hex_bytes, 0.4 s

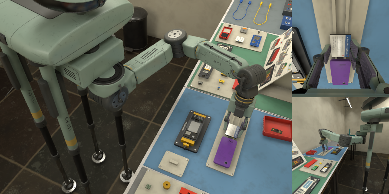R 328 862 661, -5 99 -11, 90 0 -44, 43. Base. Camera 897, -1 72 69, 100 1 0

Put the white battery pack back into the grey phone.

7866F36BF800800800ADF800800800
